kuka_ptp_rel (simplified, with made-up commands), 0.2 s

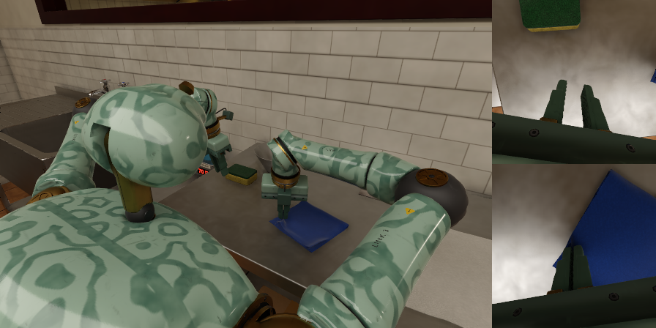R joints 125 20 -98 101 -111 94 -154, 532 -25 921, 18 9 -98, 45 -89 0, 2. L joints 136 46 -98 112 135 -102 80, 524 177 999, 24 -9 -97, -30 -96 1, 21. Torso joints 176. Camera -32 -298 1384, 73 51 -45, 57 -82 -1

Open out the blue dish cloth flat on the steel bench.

R: PTP_REL {A1 1.86, A2 1.44, A3 0.45, A4 -0.18, A5 1.49, A6 1.38, A7 -2.33}
R: GRIP(2.7)
